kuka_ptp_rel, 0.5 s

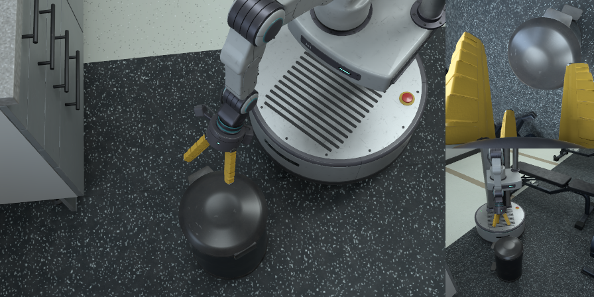R joints 3 57 118 -23 -107, 533 -28 570, 47 -3 -88, -86 -25 -45, 101. Torso joints 293. Camera 892 438 2141, -24 -28 -93, -65 76 -6

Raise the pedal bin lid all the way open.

PTP_REL {A1 9.94, A2 12.81, A3 -2.97, A4 -12.85, A5 10.20}
